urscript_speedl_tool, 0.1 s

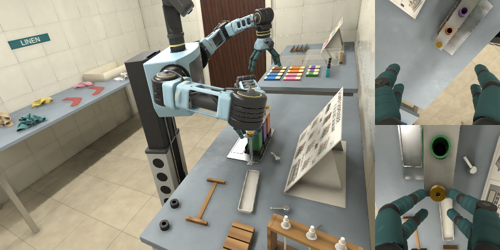R 172 534 866, 0 100 0, 89 0 -45, 33, tips 19 -25 131, 19 24 131, -19 24 131, -19 -24 131. L 321 339 1152, 0 100 0, -99 0 -11, 112, tips 19 66 131, 19 -67 131, -19 -66 131, -19 66 131. Base. Camera 686, -8 46 89, 99 17 0

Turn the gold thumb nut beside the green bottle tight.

speedl(in_tool([0.004, 0.037, 0.000, 0.00, -0.01, -2.01]), a=5) # right
rq_move(181) # right
set_thumb([0.000, 0.000, 0.000]) # right
set_index([0.000, 0.000, 0.000]) # right
set_middle([0.000, 0.000, 0.000]) # right
set_ring([0.000, 0.000, 0.000]) # right
speedl(in_tool([0.000, 0.000, 0.000, 0.00, 0.00, 0.00]), a=5) # left
rq_move(1) # left
set_thumb([0.000, 0.000, 0.000]) # left
set_index([0.000, 0.000, 0.000]) # left
set_middle([0.000, 0.000, 0.000]) # left
set_ring([0.000, 0.000, 0.000]) # left
set_base([0.000, 0.000, 0.00])
